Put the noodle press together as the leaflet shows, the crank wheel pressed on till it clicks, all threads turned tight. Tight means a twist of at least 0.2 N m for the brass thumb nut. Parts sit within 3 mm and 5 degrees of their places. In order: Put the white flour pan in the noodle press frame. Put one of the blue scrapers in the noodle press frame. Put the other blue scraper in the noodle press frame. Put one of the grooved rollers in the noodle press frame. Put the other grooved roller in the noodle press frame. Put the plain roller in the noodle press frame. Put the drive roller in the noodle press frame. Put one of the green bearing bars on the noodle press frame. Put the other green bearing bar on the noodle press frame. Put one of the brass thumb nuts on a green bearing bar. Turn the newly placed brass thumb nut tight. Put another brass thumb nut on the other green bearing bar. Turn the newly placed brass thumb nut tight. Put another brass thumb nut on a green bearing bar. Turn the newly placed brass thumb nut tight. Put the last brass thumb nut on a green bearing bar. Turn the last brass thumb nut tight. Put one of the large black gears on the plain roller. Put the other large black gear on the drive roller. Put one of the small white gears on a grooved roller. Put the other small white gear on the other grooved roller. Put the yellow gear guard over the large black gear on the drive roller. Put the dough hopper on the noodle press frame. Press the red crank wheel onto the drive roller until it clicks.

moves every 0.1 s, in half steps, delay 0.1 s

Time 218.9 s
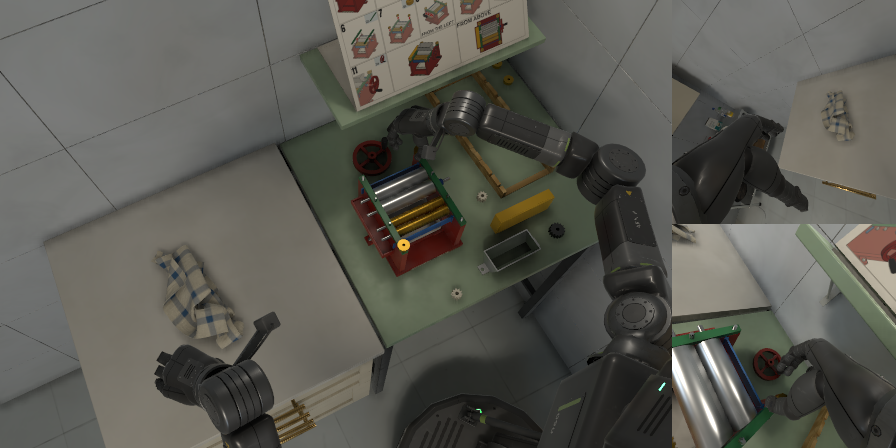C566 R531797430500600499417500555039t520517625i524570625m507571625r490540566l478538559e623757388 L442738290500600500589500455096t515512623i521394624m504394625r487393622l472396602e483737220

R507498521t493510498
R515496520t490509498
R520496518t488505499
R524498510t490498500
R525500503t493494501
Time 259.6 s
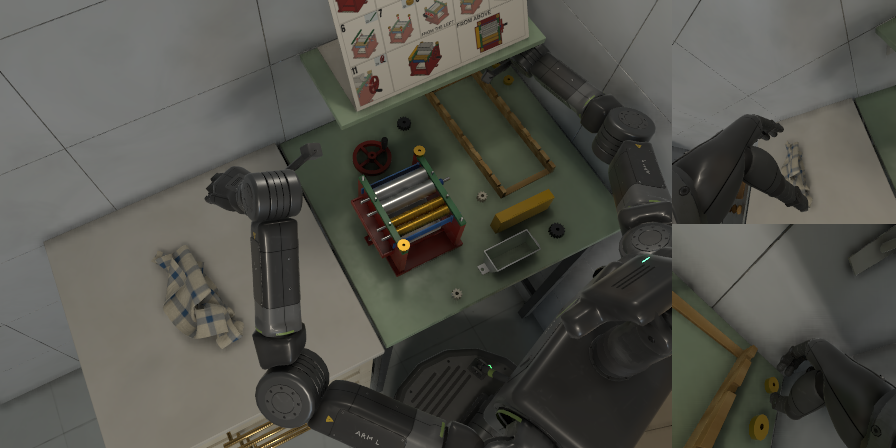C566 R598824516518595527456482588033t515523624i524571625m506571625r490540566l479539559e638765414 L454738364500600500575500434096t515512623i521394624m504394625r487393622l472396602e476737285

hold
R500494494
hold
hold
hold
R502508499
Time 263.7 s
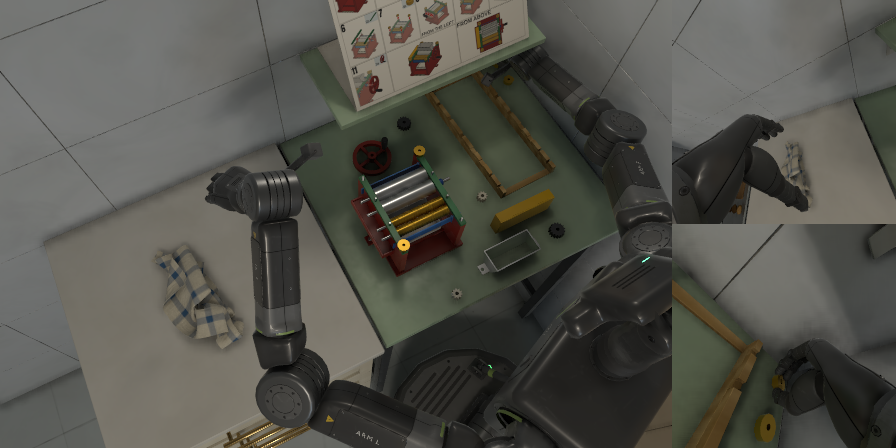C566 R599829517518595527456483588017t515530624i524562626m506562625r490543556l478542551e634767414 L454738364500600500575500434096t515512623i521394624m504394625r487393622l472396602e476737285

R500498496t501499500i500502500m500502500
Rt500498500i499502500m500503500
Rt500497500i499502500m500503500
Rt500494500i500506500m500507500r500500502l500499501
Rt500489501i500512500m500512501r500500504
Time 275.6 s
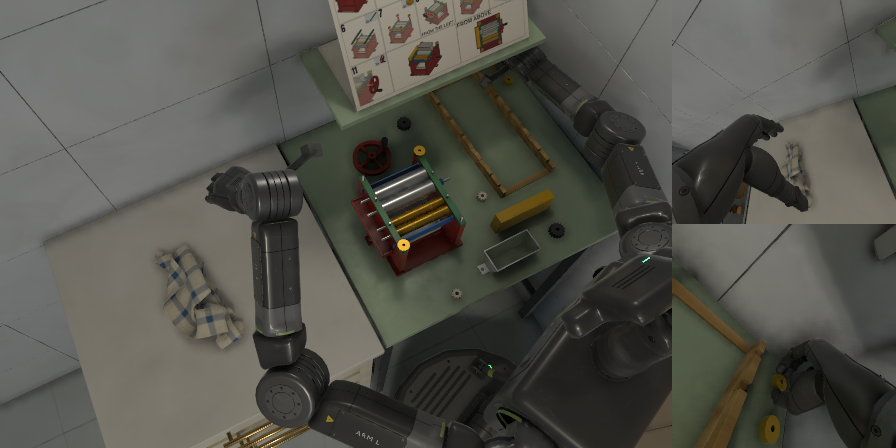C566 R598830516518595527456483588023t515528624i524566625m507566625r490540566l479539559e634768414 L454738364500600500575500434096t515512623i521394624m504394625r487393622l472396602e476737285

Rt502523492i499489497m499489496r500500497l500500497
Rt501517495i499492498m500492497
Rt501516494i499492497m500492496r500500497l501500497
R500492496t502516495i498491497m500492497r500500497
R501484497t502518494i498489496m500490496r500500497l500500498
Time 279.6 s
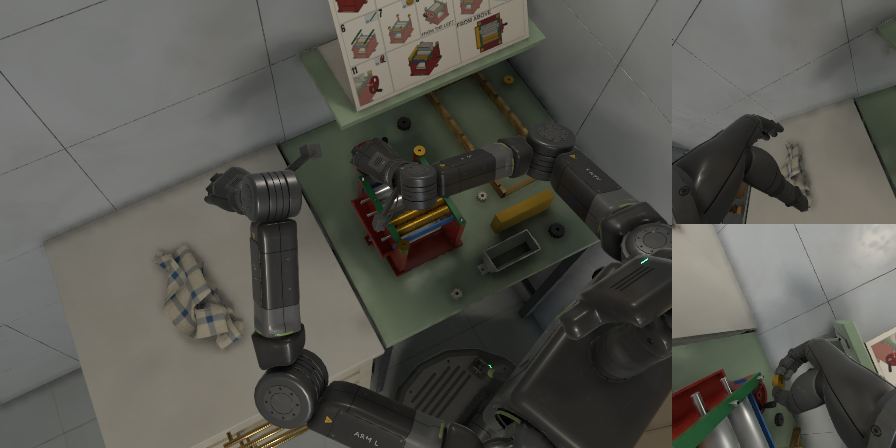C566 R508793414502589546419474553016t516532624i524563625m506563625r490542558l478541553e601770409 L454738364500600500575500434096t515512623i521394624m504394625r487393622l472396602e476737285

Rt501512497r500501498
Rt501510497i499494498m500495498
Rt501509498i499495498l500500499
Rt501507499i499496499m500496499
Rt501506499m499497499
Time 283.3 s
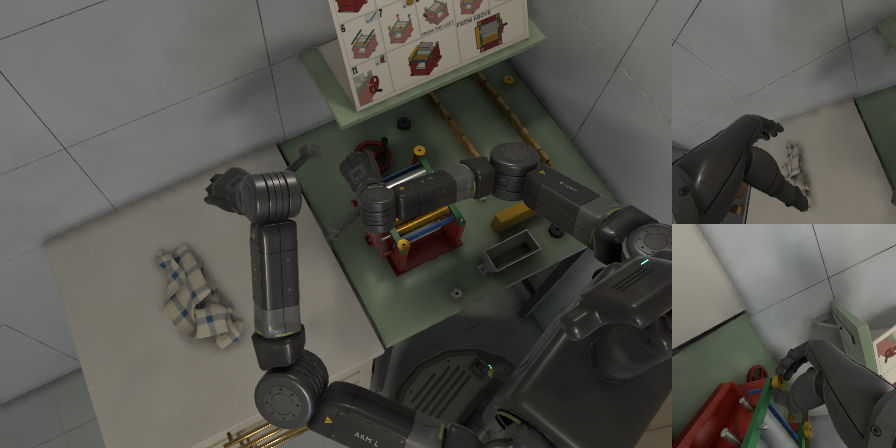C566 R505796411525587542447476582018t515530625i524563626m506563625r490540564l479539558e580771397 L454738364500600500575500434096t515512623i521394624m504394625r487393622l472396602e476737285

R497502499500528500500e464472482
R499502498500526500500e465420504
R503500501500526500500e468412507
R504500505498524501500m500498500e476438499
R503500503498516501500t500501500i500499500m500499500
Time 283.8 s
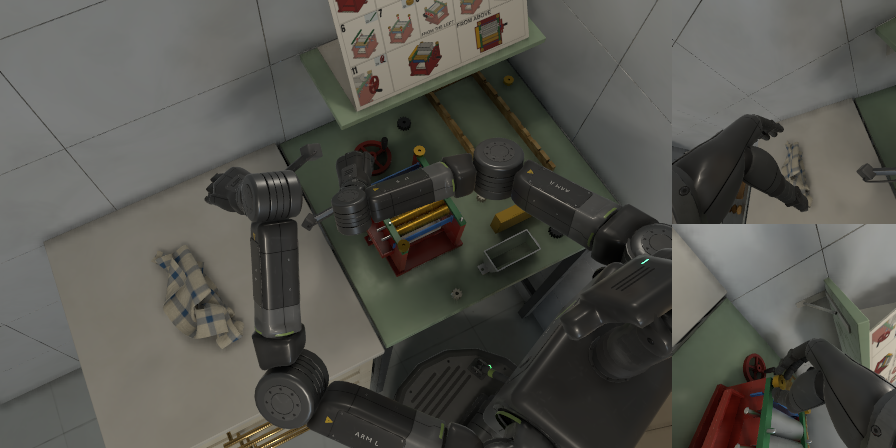C566 R504796411536587533473476593018t515530625i524563626m506564625r490540565l479539558e569757394 L454738364500600500575500434096t515512623i521394624m504394625r487393622l472396602e476737285

Rt499499500i500501500m500501500
Ri500502500m500502500
Rt500498500i500503500m500503500
Rt500497500i500503500m500503501
Rt500494500i500505500m500506501
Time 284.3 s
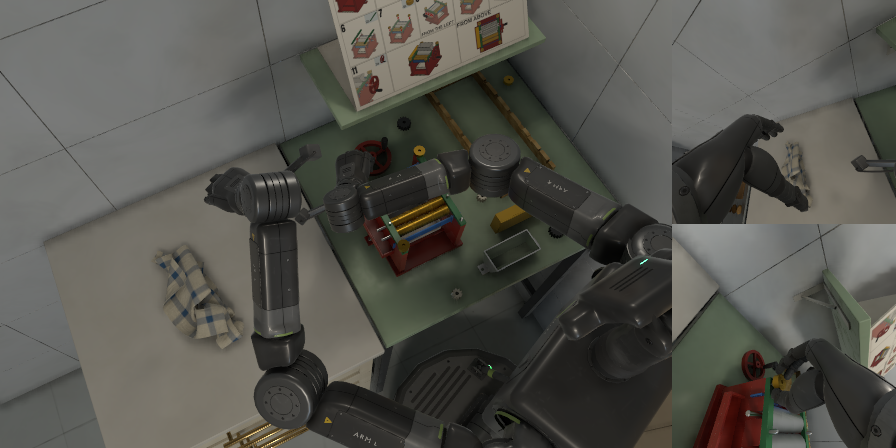C566 R504796411537587531477476594021t515529625i524565626m506565625r490540565l479539558e569756394 L454738364500600500575500434096t515512623i521394624m504394625r487393622l472396602e476737285

Rt500494499i500505499m500507500r500500501l500500501
Ri500503500m500504500
Rt500499500m500501500l500500501
R504498500497500503500m500499500
R510498504477496527500
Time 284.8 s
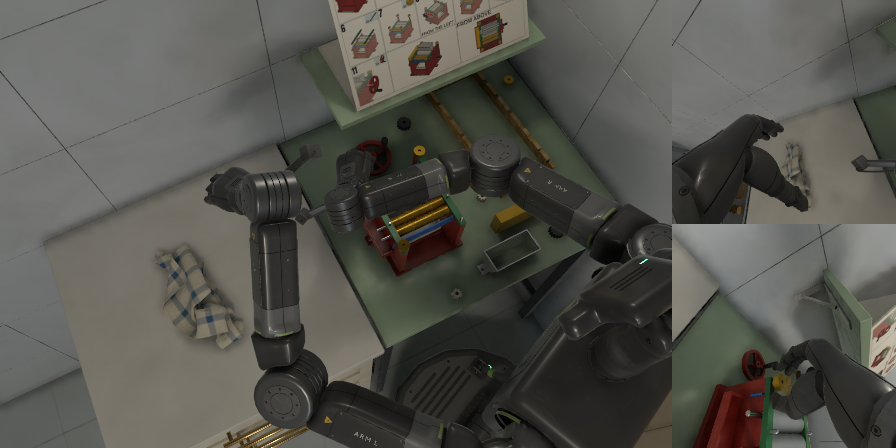C566 R504797412537588531477476594034t515522624i524571626m506572625r490540566l478539559e569756394 L454738364500600500575500434096t515512623i521394624m504394625r487393622l472396602e476737285

R515498511454490552500
R519494514448482557500
R515494511459470543500e602524557
R509496505476456525500e581510542
R504496498490444508500
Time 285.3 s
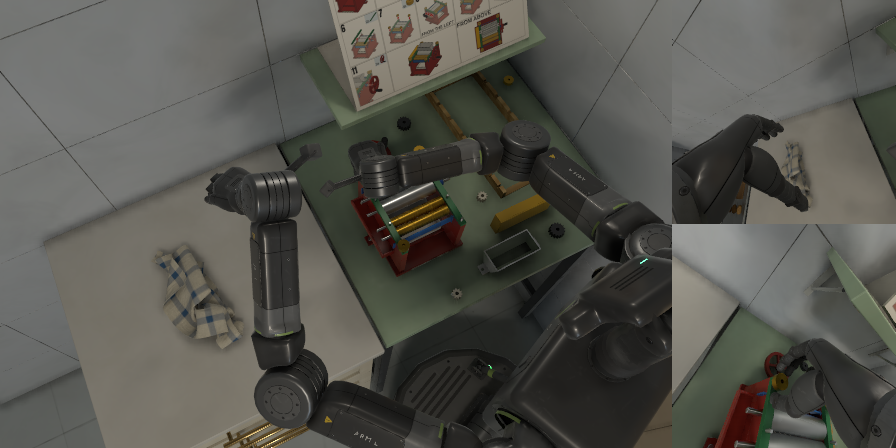C566 R506797413504600504470497595033t515523625i524571626m506571625r490540566l478539559e587762406 L454738364500600500575500434096t515512623i521394624m504394625r487393622l472396602e476737285

R500498496498436501500
R499496498500436500500
R502498499500440500500
R502498499500446500500
R491498495500464500500
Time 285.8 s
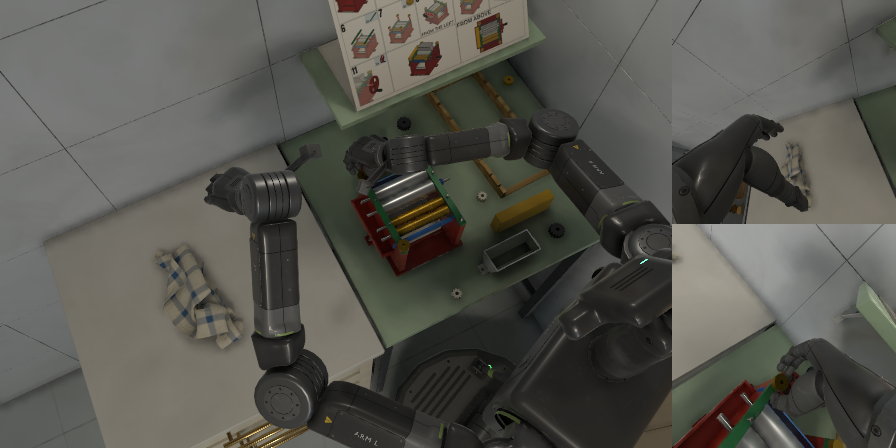C566 R506797412500600501424500565033t515523625i524571626m506571625r490540566l478539559e602761413 L454738364500600500575500434096t515512623i521394624m504394625r487393622l472396602e476737285

R478498494501484502500
R471498497
R472498505500500500500
R479496511t501503499
R484496513t500505499
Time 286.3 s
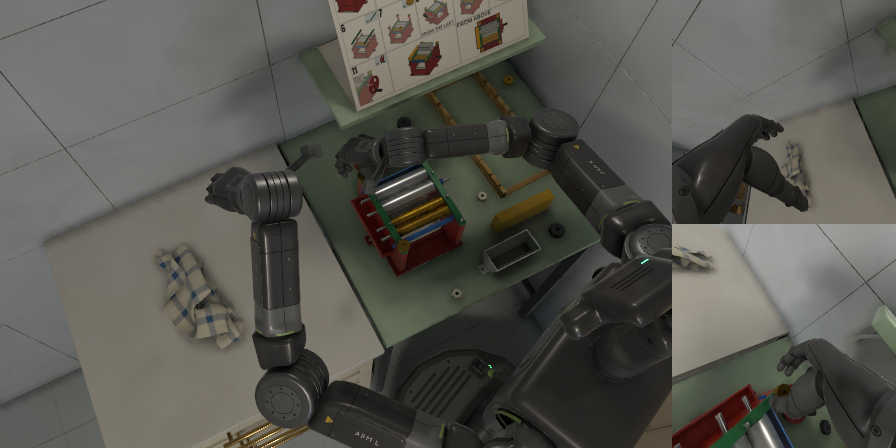C566 R501797412500600501417499556037t515519625i524571626m506571625r490540566l478539559e599761411 L454738364500600500575500434096t515512623i521394624m504394625r487393622l472396602e476737285

R490498517t499508499
R493498520t497510499
R500498522t495512498e499490503
R506496524t493512498
R515498524t491510498
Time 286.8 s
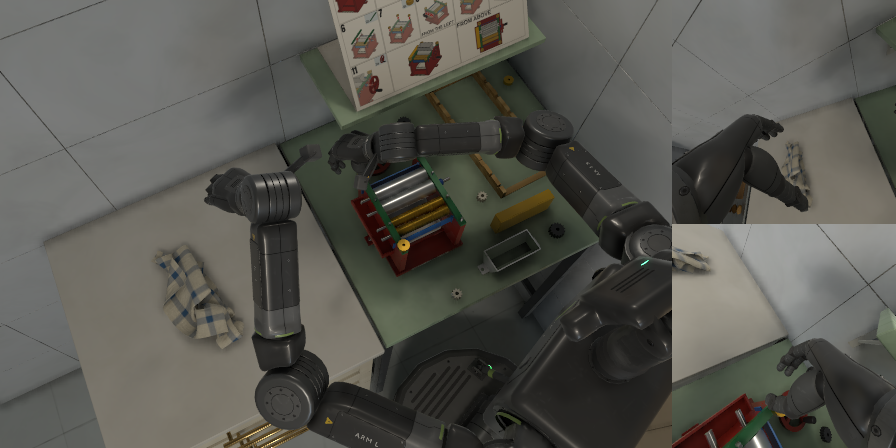C566 R497797415500600500417500556037t521519625i524571626m506571625r490540566l478539559e596760411 L454738364500600500575500434096t515512623i521394624m504394625r487393622l472396602e476737285

R519498525t488509498
R526498520t486504499
R527500508t488497500
R525502498t492493501
R522502491t496490502
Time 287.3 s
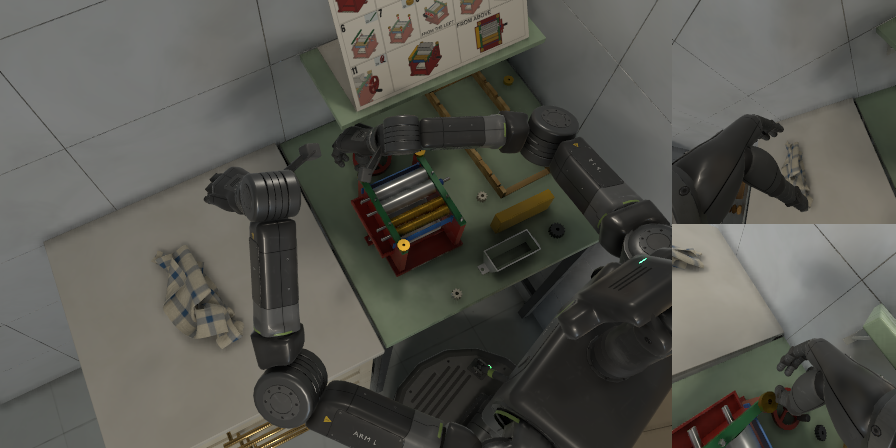C566 R500796419500600501417499556021t512535622i524571626m506571625r490540566l478539559e599760412 L454738364500600500575500434096t515512623i521394624m504394625r487393622l472396602e476737285

R514500486t500490502
R508498482t503491502
R503498481t505494501
R499498481t507496501
R492498482t508498501
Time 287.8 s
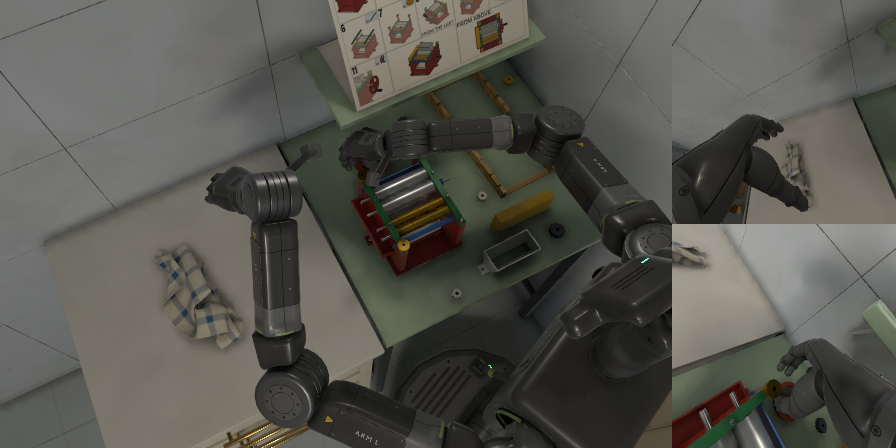C566 R504797416500600501417499556034t507522624i524571626m506571625r490540566l478539559e602761413 L454738364500600500575500434096t515512623i521394624m504394625r487393622l472396602e476737285

R488496481t509500500
R483496485t509503500
R482498492t508506500
R481498501t506508499
R483498507t503509499
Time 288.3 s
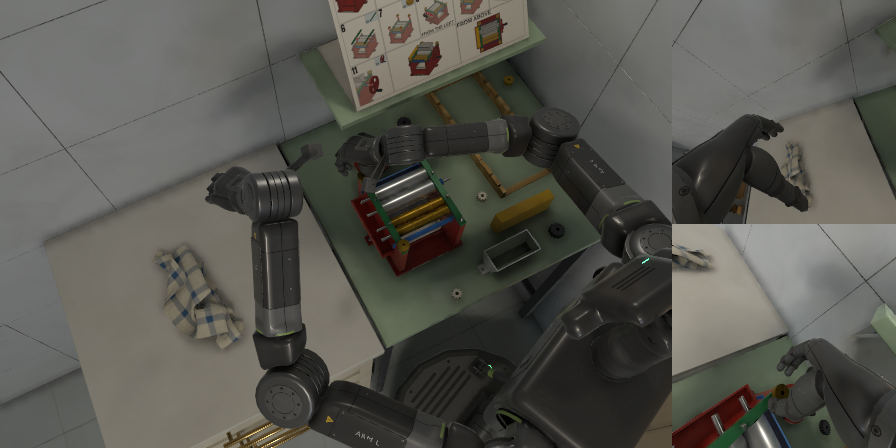C566 R501797413500600501417500556040t516516625i524571626m506571625r490540566l478539559e599761412 L454738364500600500575500434096t515512623i521394624m504394625r487393622l472396602e476737285

R488496512t500510499
R492496516t498510499
R498496520t496510499
R505496522t494508499
R511498521t491506499
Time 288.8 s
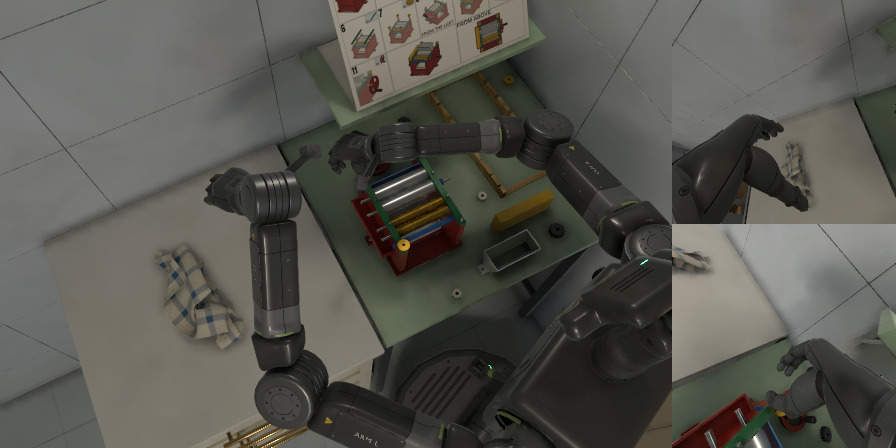C566 R498797415500600500417500556033t523523624i524571626m506571625r490540566l478539559e596761411 L454738364500600500575500434096t515512623i521394624m504394625r487393622l472396602e476737285

R517498521t490501499
R523500514t489497500
R527502508t490492501
R525502498t492489502
R522502491t495485503
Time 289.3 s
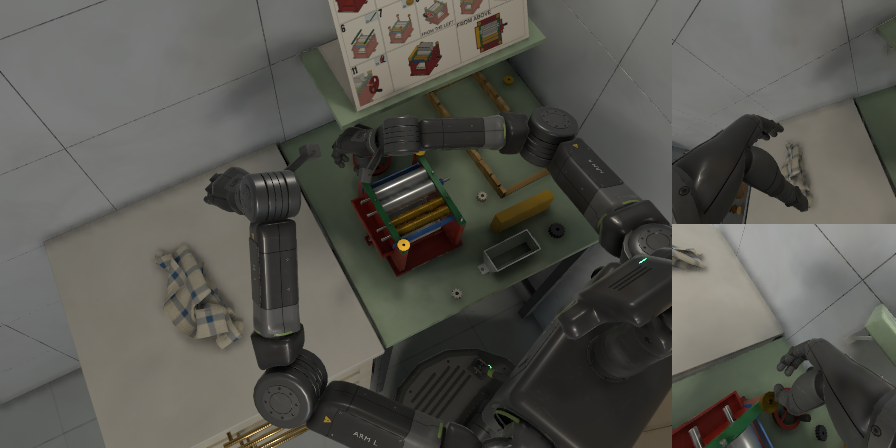C566 R500797418499600501417499556021t514535621i524571626m506571625r490540566l478539559e599760412 L454738364500600500575500434096t515512623i521394624m504394625r487393622l472396602e476737285

R515502485t499484503
R509502481t502485502
R502500480t505490501
R499498481t506495501
R493498483t505499501
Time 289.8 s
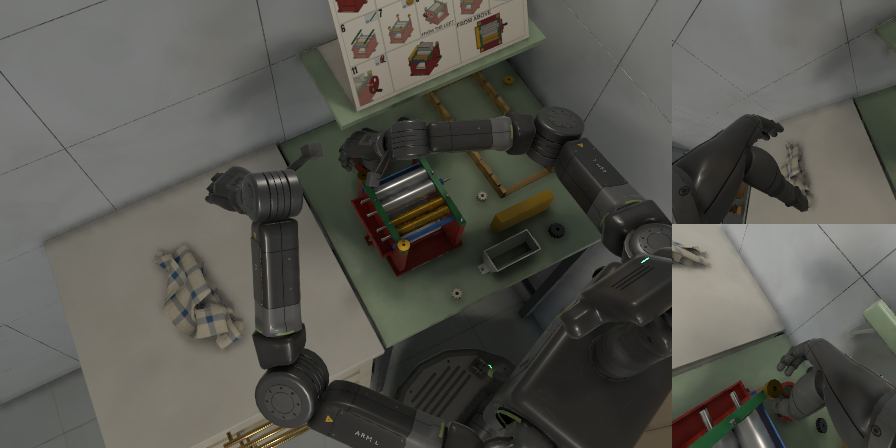C566 R503797416500600501417499556039t510517624i524571626m506571625r490540566l478539559e602761413 L454738364500600500575500434096t515512623i521394624m504394625r487393622l472396602e476737285

R489498485t505502500
R487498490t502506500
R486496497t501508499
R484496502t501510499
R486496508t500511499
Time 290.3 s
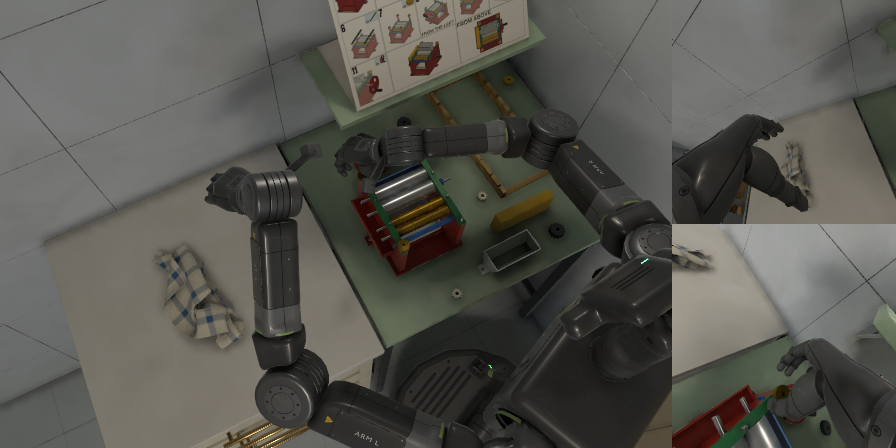C566 R500797413500600501417500556041t516515625i524571626m506571625r490540566l478539559e598761411 L454738364500600500575500434096t515512623i521394624m504394625r487393622l472396602e476737285

R488498514t499512499e491490499
R493498520t498513498
R498498522t496513498
R506498524t494510498
R512498523t491508498
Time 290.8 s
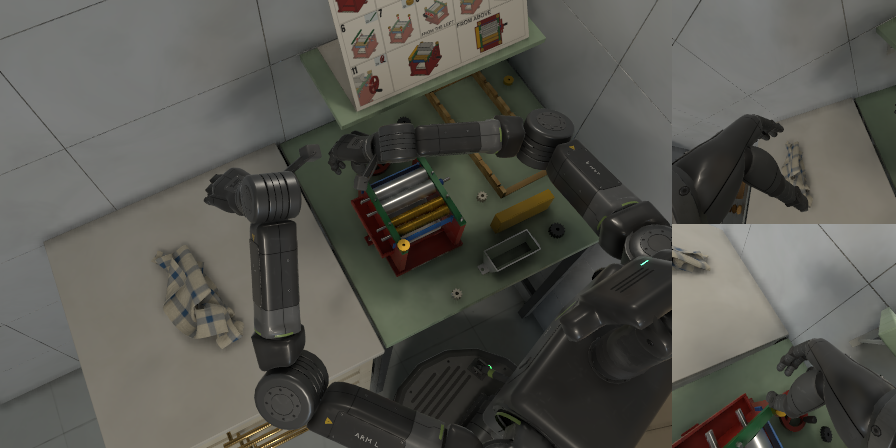C566 R497797415500600500417500556033t522523625i524571626m506571625r490540566l478539559e596760411 L454738364500600500575500434096t515512623i521394624m504394625r487393622l472396602e476737285

R520498522t489504499
R523500514t491497500
R526500504t493493501
R523500497t495490502
R520500490t498487502
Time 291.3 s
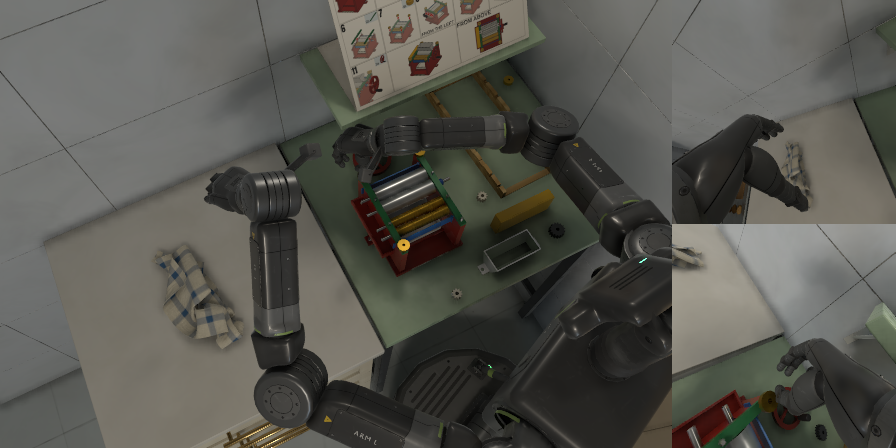C566 R501797419500600501417499556021t511535622i524571626m506571625r490540566l478539559e600760412 L454738364500600500575500434096t515512623i521394624m504394625r487393622l472396602e476737285

R515502485t500486503
R511502480t503486502
Rt505489502
R502498490t507493501
Rt508497501
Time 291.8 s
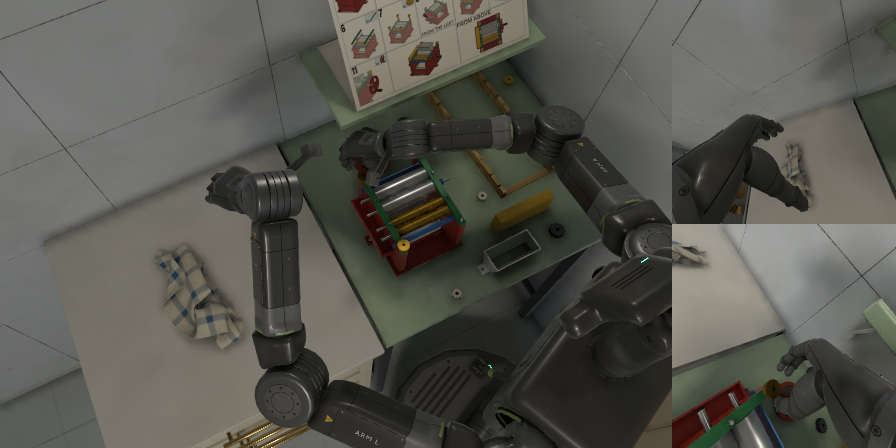C566 R504797416500600501417499556038t510518624i524571626m506571625r490540566l478539559e602761413 L454738364500600500575500434096t515512623i521394624m504394625r487393622l472396602e476737285

Rt506501500
R501498497t504503500
R500498496t503505500
R497498488t503506500
R495498483t503507500
R490498480t504508499
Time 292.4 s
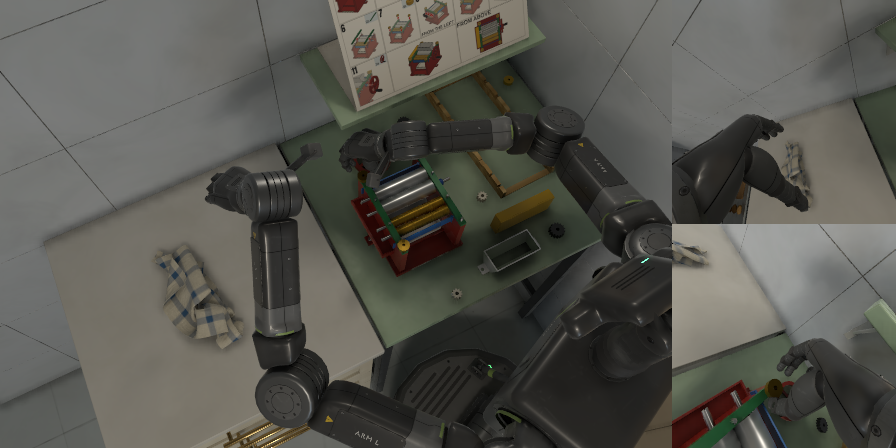C566 R504797416500600501417500556039t515517625i524571626m506571625r490540566l478539559e602761413 L454738364500600500575500434096t515512623i521394624m504394625r487393622l472396602e476737285

R485498485t504508499
R481498491t504509499
R482498499t503510499
R483496507t501511499
R486496512t499511498
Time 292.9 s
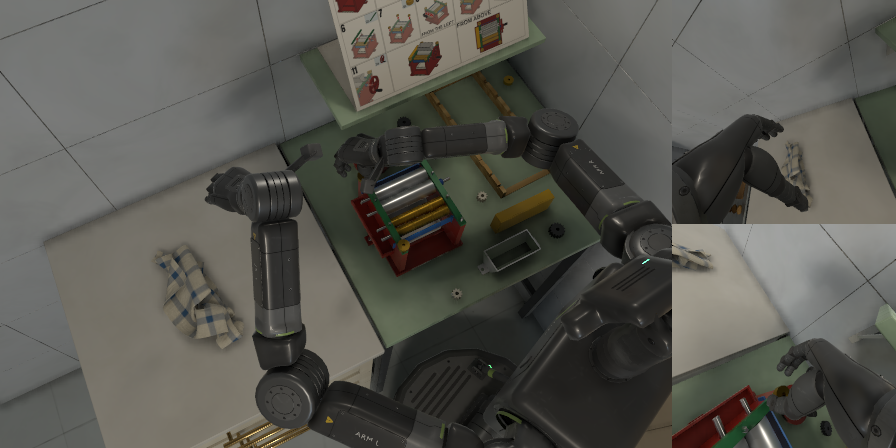C566 R500798413500600500417500556037t519519625i524571626m506571625r490540566l478539559e598761411 L454738364500600500575500434096t515512623i521394624m504394625r487393622l472396602e476737285

R492496516t497509498
R497498519t495507498
R504498520t494504499
R511498521t492501500
R517498519t492498500
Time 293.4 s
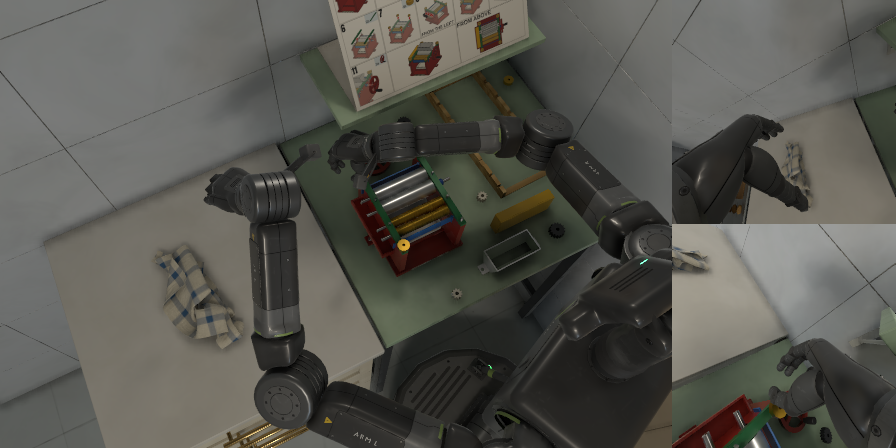C566 R497798415500600501417499556026t521530623i524571626m506571625r490540566l478539559e596761411 L454738364500600500575500434096t515512623i521394624m504394625r487393622l472396602e476737285

R520500516t491494501
R524500510t491491502
R525502503t493487502
R524502494t495485502
R521502487t499484502
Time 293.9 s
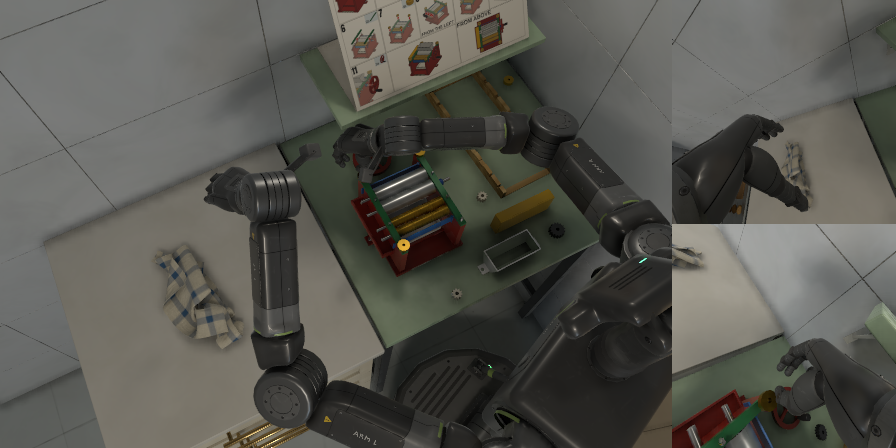C566 R501797419500600501417499556024t510532622i524571626m506571625r490540566l478539559e601761412 L454738364500600500575500434096t515512623i521394624m504394625r487393622l472396602e476737285

R514502481t502485502
R509500479t505489502
R500500480t506495501
R495498483t505499501
R491498484t503504500
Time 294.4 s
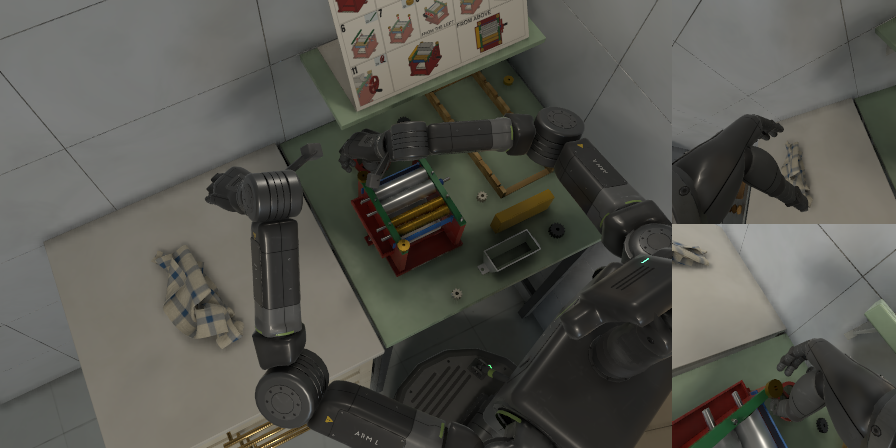C566 R503798415500600501417499556041t512515625i524571626m506571625r490540566l478539559e602761412 L454738364500600500575500434096t515512623i521394624m504394625r487393622l472396602e476737285

R488498488t501507500
R487498495t501508499
R484498498t502509499
R483498505t502511499
R480498510t501513499e483490496
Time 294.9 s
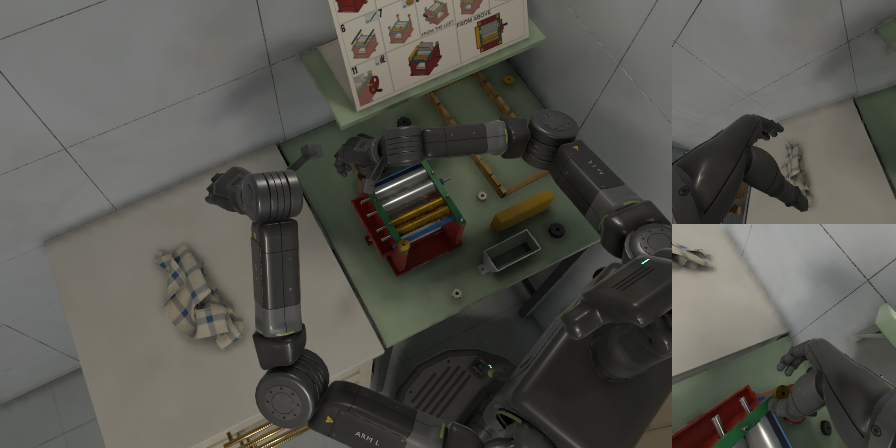C566 R501798413500600501417500556041t515515625i524571626m506571625r490540566l478539559e598762411 L454738364500600500575500434096t515512623i521394624m504394625r487393622l472396602e476737285

R484496518t500514498
R489496524t497514498
R497498529t496510498
R506498530t494505499
R515498524t496499500
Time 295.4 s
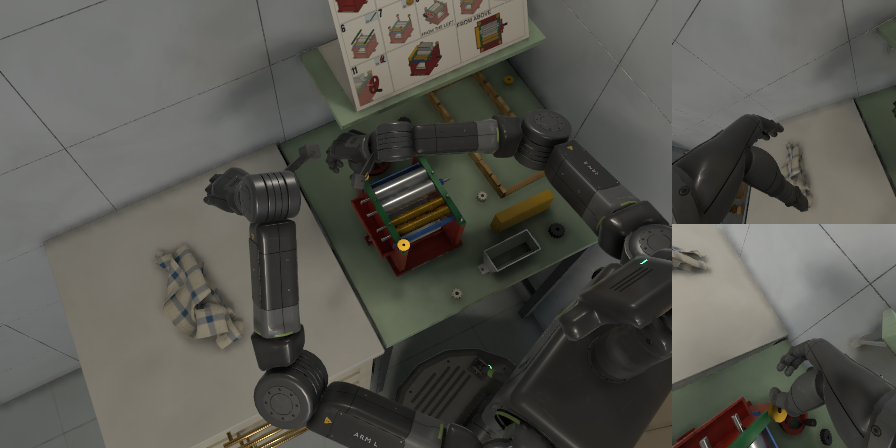C566 R496798416500600501417500556026t518530623i524571626m506571625r490540566l478539559e595760411 L454738364500600500575500434096t515512623i521394624m504394625r487393622l472396602e476737285

R521496515t499494501
R524498505t501493501
R525498498t501494501
R524500490t501493501
R525500483t501492501
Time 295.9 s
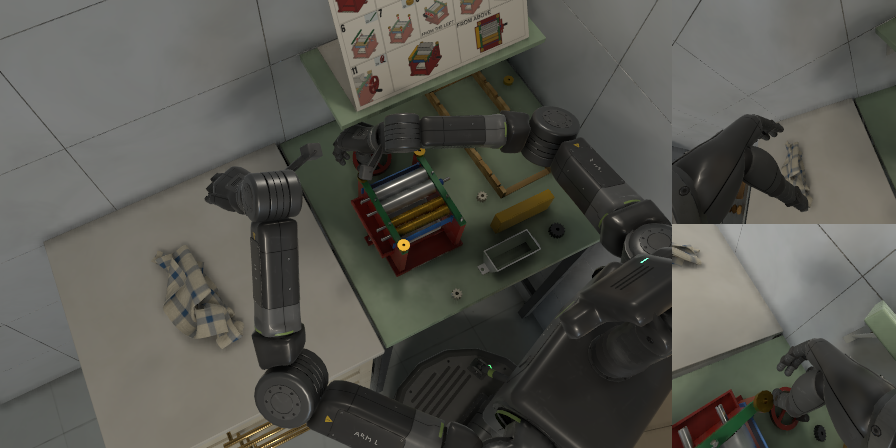C566 R501798420500600501417499556027t514529623i524571626m506571625r490540566l478539559e600760412 L454738364500600500575500434096t515512623i521394624m504394625r487393622l472396602e476737285

R524500475t501491502
R521498467t502492501
R512498460t503494501
R505498465t501500500
Rt500503500
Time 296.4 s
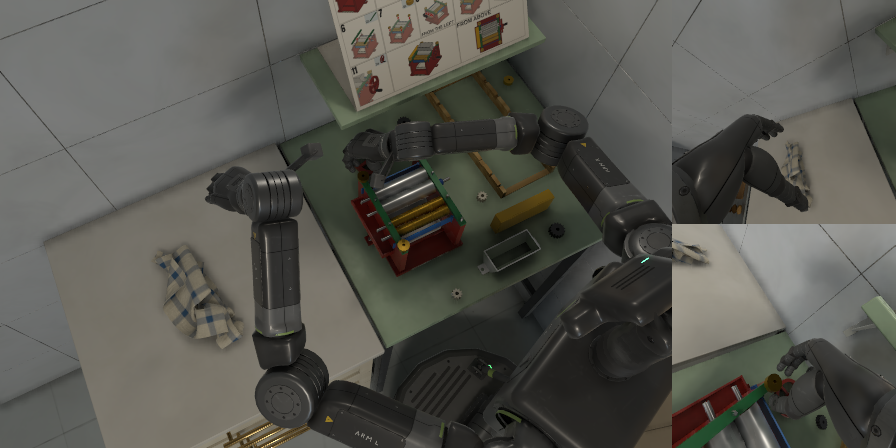C566 R506798415500600501417499556037t515519625i524571626m506571625r490540566l478539559e604762413 L454738364500600500575500434096t515512623i521394624m504394625r487393622l472396602e476737285

hold
hold
hold
R501498497
hold
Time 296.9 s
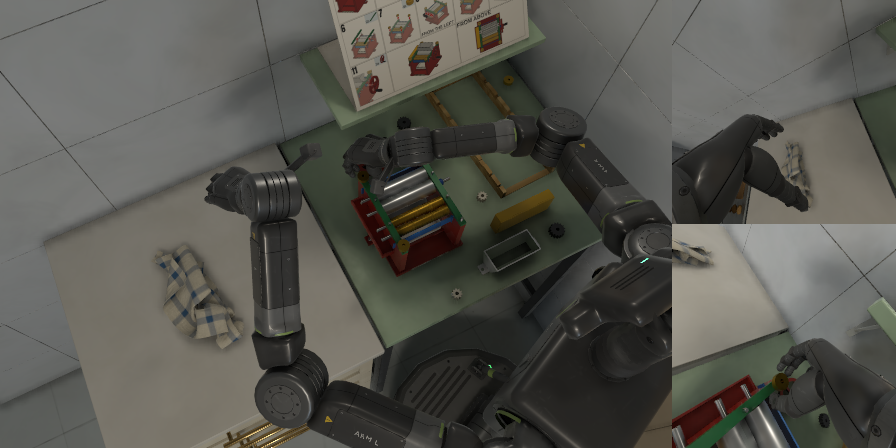C566 R506798413500600501417499556034t516522625i524571626m506571625r490540566l478539559e604762413 L454738364500600500575500434096t515512623i521394624m504394625r487393622l472396602e476737285

R501498497
hold
R497496497
R482494494
R472494495498500501500
R470496502
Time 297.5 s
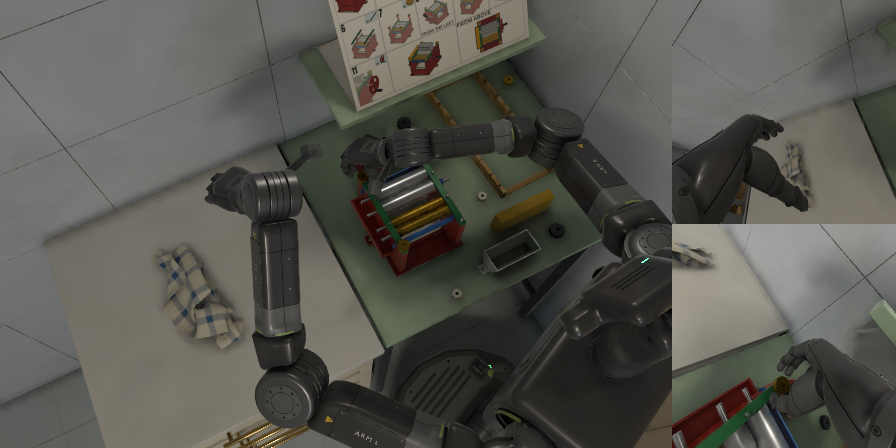C566 R503798412500600501417500556034t516522625i524571626m506571625r490540566l478539559e602762412 L454738364500600500575500434096t515512623i521394624m504394625r487393622l472396602e476737285

R477496507
R483496511t499503499
R486496514t498507499
R490498517
R495498519t496511498
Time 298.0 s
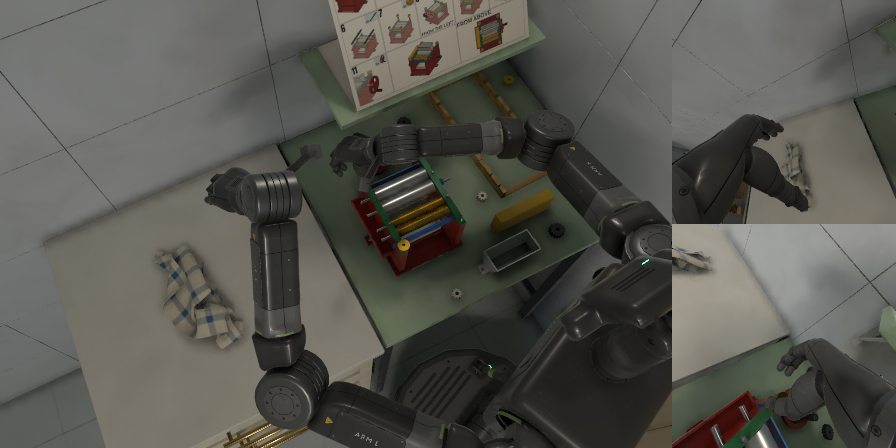C566 R498798413500600499417500556040t518516625i524571626m506571625r490540566l478539559e597761411 L454738364500600500575500434096t515512623i521394624m504394625r487393622l472396602e476737285

R501498523t494512498
R506496526t493510498
R514496529t490509498
R520498526t489504499
R526500515t491498500e519494509
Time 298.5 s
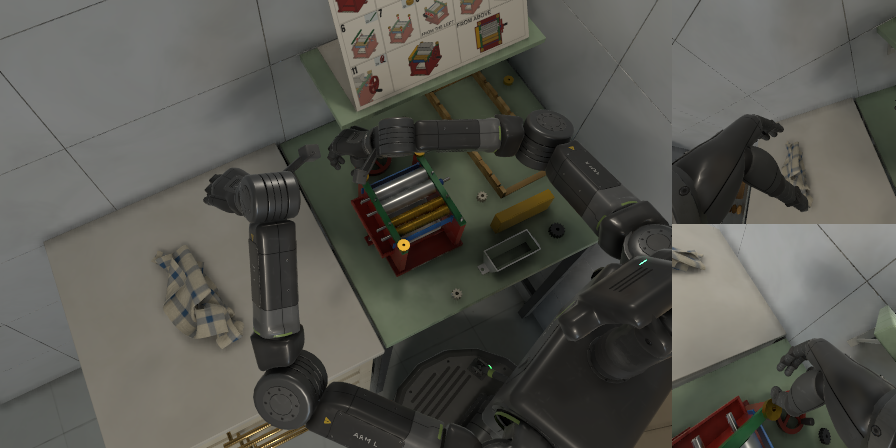C566 R498797418500600500417500556025t516531623i524571626m506571625r490540566l478539559e597761411 L454738364500600500575500434096t515512623i521394624m504394625r487393622l472396602e476737285

R525498503500498500500t497495501
R524496494t502493502
R520498485t504494501
R516498480t504496501
R508498473t505496501
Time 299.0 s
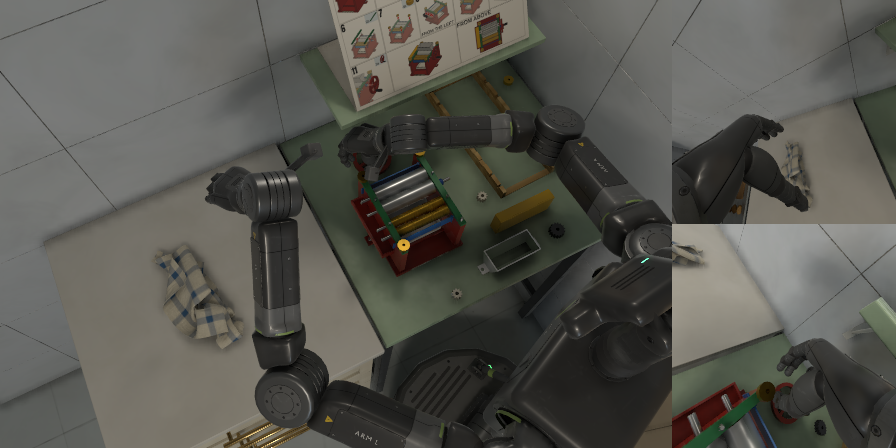C566 R503797419500600500417500556031t511525624i524571626m506571625r490540566l478539559e602760413 L454738364500600500575500434096t515512623i521394624m504394625r487393622l472396602e476737285

R501498471
R492498471t506499500
R482498473t507500500
R476498478t507502500
R472498486t506505500
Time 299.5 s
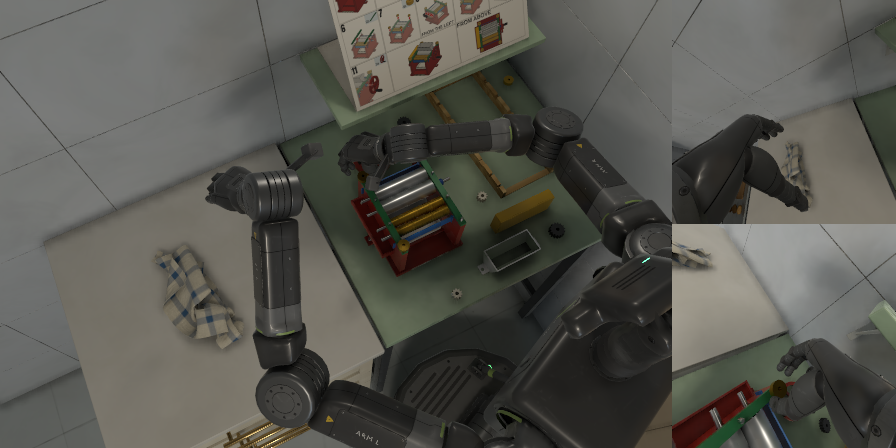C566 R502798413500600500417500555038t515518625i524571626m506571625r490540566l478539559e601761412 L454738364500600500575500434096t515512623i521394624m504394625r487393622l472396602e476737285

R475498497t503507499
R476498506
R482496514t498502500
R488496518t496500500
R496496521t497499500
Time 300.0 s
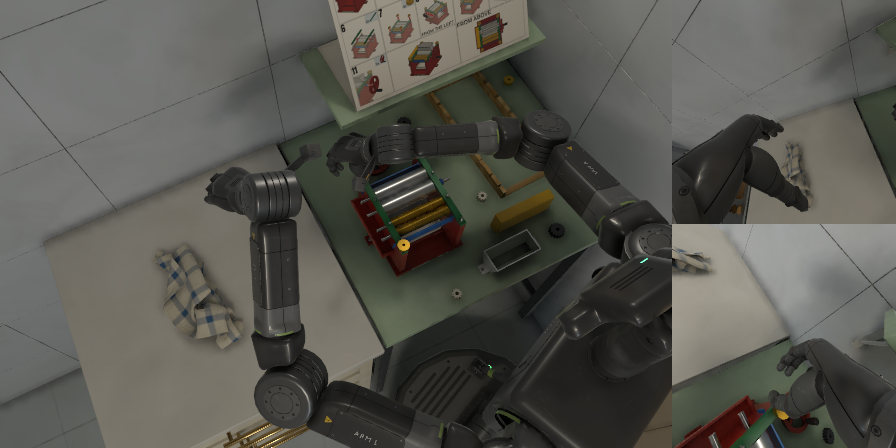C566 R496798414500600500417500555032t518524624i524571626m506571625r490540566l478539559e595761410 L454738364500600500575500434096t515512623i521394624m504394625r487393622l472396602e476737285

R504498524t497499500
R510498524t497498500
R517498521t496498500
R524500516t495497500
R530500509
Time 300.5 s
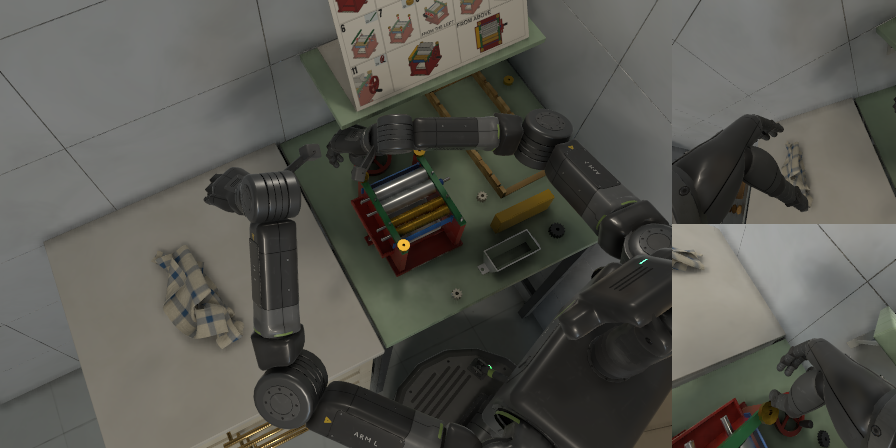C566 R497797419500600500417500556030t518526624i524571626m506571625r490540566l478539559e596760411 L454738364500600500575500434096t515512623i521394624m504394625r487393622l472396602e476737285

R530502500t495494501
R531502491t495491502
R528502484t495488502
R522500476t498488502e513498505
R512500471t501491501
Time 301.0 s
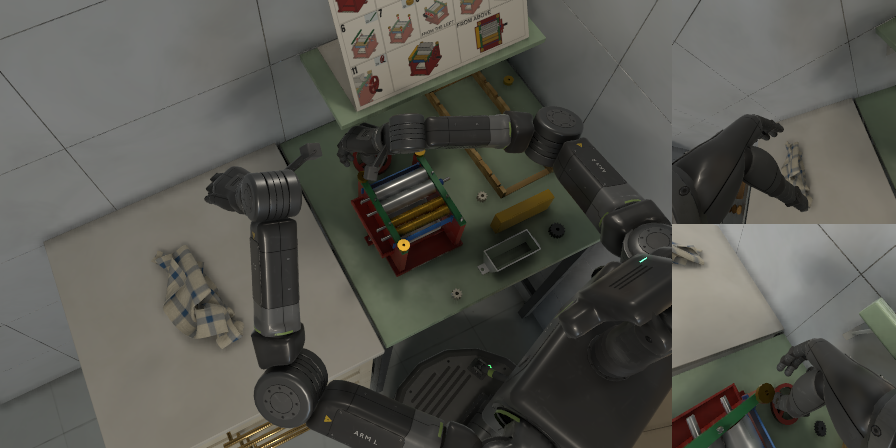C566 R503797419500600500417500556034t511522625i524571626m506571625r490540566l478539559e602761413 L454738364500600500575500434096t515512623i521394624m504394625r487393622l472396602e476737285

R501498471t502496500
R492498475t503502500
R484498478t503505499
R480498484t503506499
R478496490t503507499
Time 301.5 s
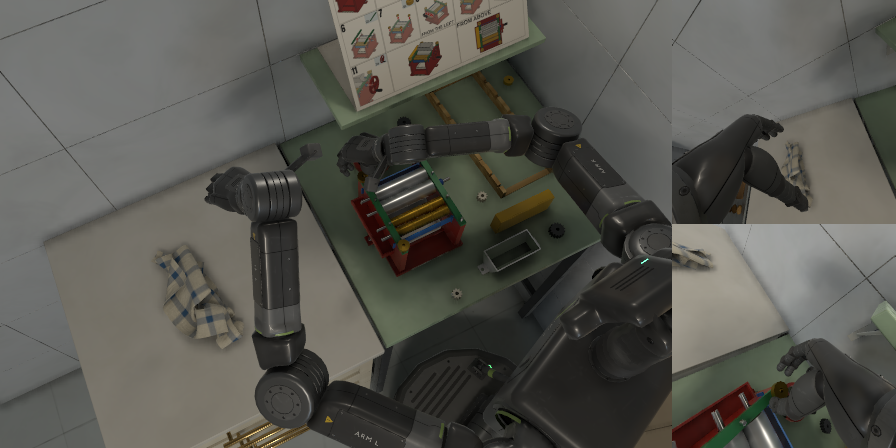C566 R502798413500600500417500556039t513517625i524571626m506571625r490540566l478539559e601761412 L454738364500600500575500434096t515512623i521394624m504394625r487393622l472396602e476737285

R478496498t503509499
R474496506t502510499
R480498515t500508499
R487498521
R497498523t499503500
